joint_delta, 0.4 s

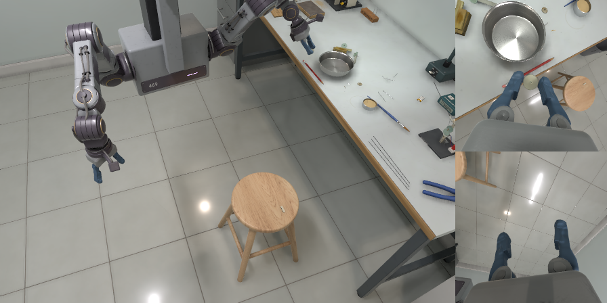R joints 154 9 -10 88 5 -64 132, 434 -326 894, 3 1 -100, 50 -87 0, 72. L joints 147 12 -109 124 -69 -8 160, 162 566 889, 44 42 -79, 69 -72 0, 24. Torso joints 347. Base. Camera 1104 -268 1710, -56 27 -78, 42 91 1

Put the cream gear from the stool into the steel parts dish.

R501500497501500500497500 L500499498505499499496494 B531591499
